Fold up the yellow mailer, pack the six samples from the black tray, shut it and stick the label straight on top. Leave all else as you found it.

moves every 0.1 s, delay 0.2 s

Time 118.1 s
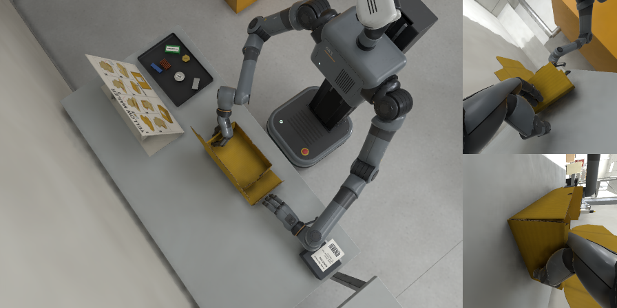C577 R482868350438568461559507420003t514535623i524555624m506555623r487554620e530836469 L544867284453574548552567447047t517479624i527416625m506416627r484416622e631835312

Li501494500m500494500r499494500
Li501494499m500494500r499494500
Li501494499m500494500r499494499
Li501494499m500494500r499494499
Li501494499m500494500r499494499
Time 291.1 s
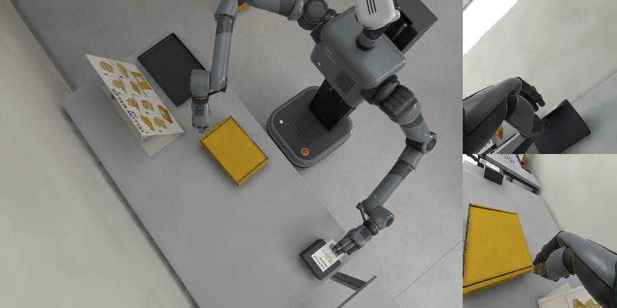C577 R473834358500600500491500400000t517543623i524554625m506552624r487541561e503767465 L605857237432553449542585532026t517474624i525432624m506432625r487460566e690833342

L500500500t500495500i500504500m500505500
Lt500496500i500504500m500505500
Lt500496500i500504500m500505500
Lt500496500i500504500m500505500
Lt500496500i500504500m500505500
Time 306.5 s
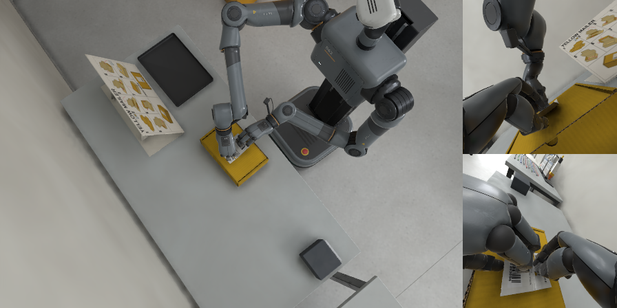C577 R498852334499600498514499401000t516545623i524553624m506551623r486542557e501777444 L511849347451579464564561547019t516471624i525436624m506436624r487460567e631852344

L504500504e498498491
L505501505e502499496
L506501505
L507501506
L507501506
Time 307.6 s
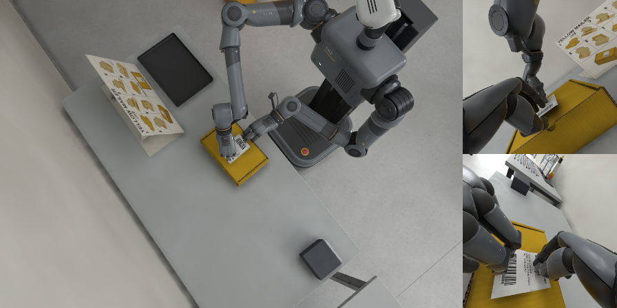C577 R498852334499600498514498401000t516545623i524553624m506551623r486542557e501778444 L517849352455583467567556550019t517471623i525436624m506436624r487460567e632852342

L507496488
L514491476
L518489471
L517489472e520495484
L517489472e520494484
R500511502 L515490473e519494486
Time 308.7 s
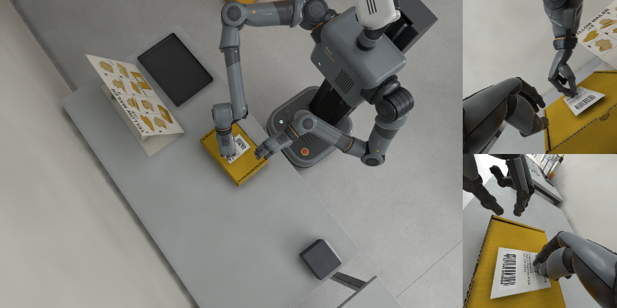C577 R499852335500600500514500401000t516545623i524553625m506551623r486542557e501776445 L529842330455584468567555550019t517471623i525436624m506436624r487460567e648848331

R505509504 L506496486
R502503501e500499501 L505496485
R504496503e500494503 L505497485
R509496507e500494507 L506497485e508496492
R514500511 L506496486
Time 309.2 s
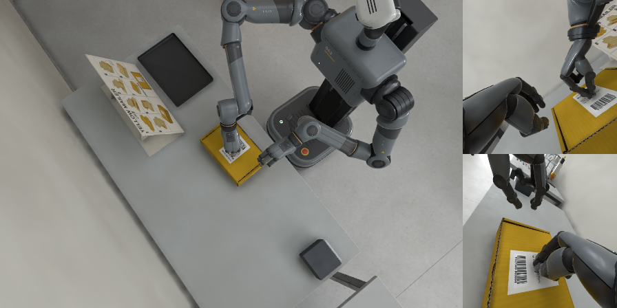C577 R504852339500600500514500401000t516545623i524553625m506551623r487542557e501775449 L532839323455584468567555550019t517471623i525436624m506436624r487460567e653845328

R510506509 L506495486
R504508504 L506496486499500500500
R502502502 L505497485
R504496504 L505497485
R509496508 L506496486
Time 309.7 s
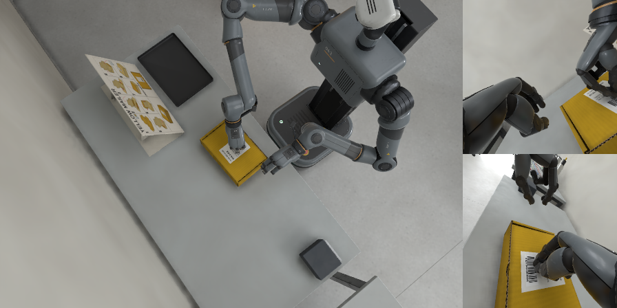C577 R508853342499600499514499401000t516545623i524553624m506551623r487542557e501775452 L536837315455583468567555550019t517471623i525436624m506436624r487460567e657843325

R514500511 L506496486
R510507508 L506496487
R504510503 L505496487
R500508500 L503498491
R500508501501500499500
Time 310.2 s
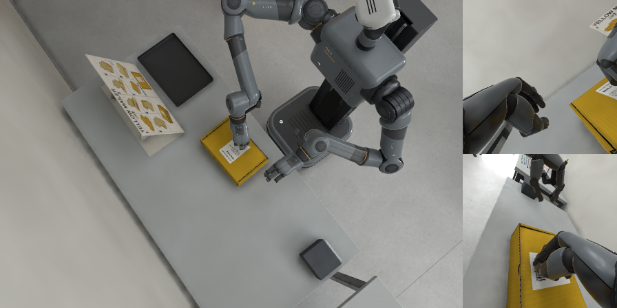C577 R512853346499600499514499401000t516545623i524552624m506551623r487542557e501776455 L539835307455583468567555550019t517471623i525436624m506436624r487460567e661840322

hold
hold
R500494501i499490496 Lt500504500i500496500m500496500
R498480502t502507496i500500499m500503499r500500502 Lt500510500i501490500m500490500
R491472507500501500500t501481502i502519502m500521502r500498506e503479510 Lt500514500i501486500m500486500
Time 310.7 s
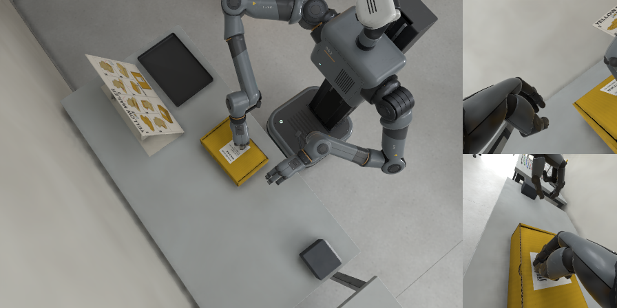C577 R512853346500600499514499401000t516545623i524553624m506551623r486542557e501775455 L539835306455583468567555550019t517471623i525436624m506436624r487460567e661840322

R484473517500502500500t500467502i503529501m500532502r500498507e505480519 Lt500517500i502484500m500484500e501497497
R476476527500503500500t500465501i502523500m500526501r500498507e507484528
R470479533500504500500t500478499i501515498m500515499r500500505e509486531 Lm500494500
R467481534500504500500e511487531
R467480534500504500500
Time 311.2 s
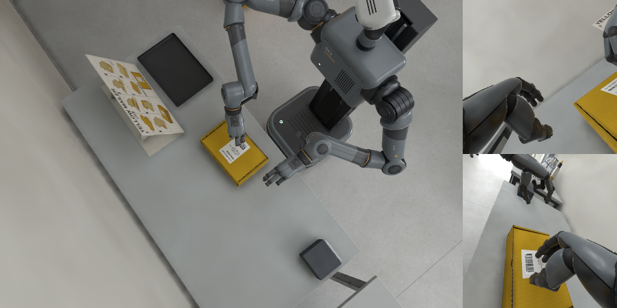C577 R504840354500600500510500401050t517514624i527580626m506581625r487540565e504766467 L539835305455583468567555550058t517490623i527416624m506416624r487460567e661839322

R468481534501504500500
R468480534501504500500
R467480535501504500500
R469482533501504500500
R481489520
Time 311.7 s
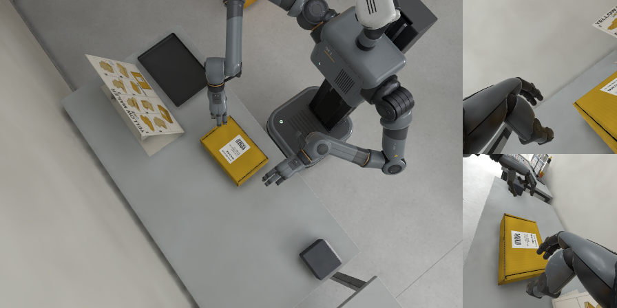C577 R486829373500600499503499400061t517508623i527585624m506585624r487540567e512761482 L539835305455583468567555550060t517492623i527415624m506415624r487460567e661840322

R494496506500501500500
hold
hold
hold
hold
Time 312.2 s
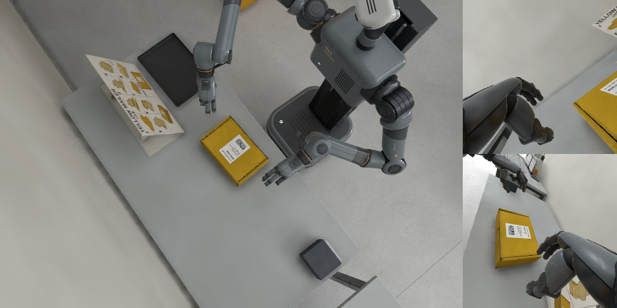C577 R480825380500600500500500400061t517508623i527585624m506585624r487540567e513760485 L539835305455583468567555550060t517492623i527415624m506415624r487460567e661840322

L501499501
L501499501
hold
hold
hold
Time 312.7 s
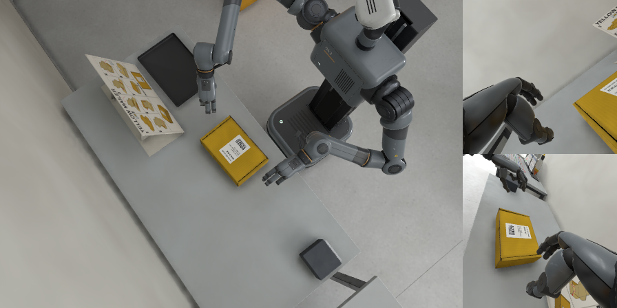C577 R480825380500600500500500400061t517508623i527585624m506585624r487540567e513760485 L539835306455583468567555550060t517492623i527415624m506415624r487460567e662840322

hold
hold
hold
hold
hold
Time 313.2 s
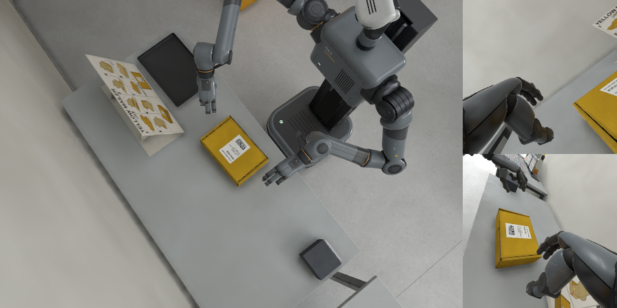C577 R480825380500600500500500400061t517508623i527585624m506585624r487540567e513760485 L539835306455583468567555550060t517492623i527415624m506415624r487460567e662840322

hold
hold
hold
hold
hold
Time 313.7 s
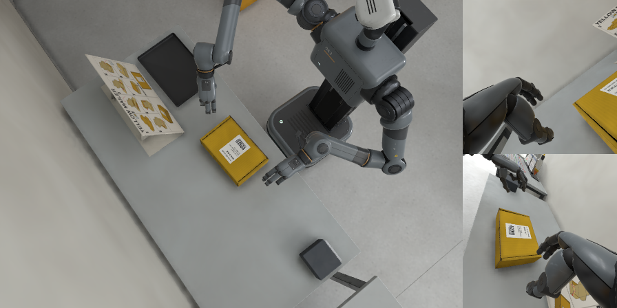C577 R480825380500600500500500400061t517508623i527585624m506585624r487540567e513760485 L539835306455583468567555550060t517492623i527415624m506415624r487460567e662840322

done
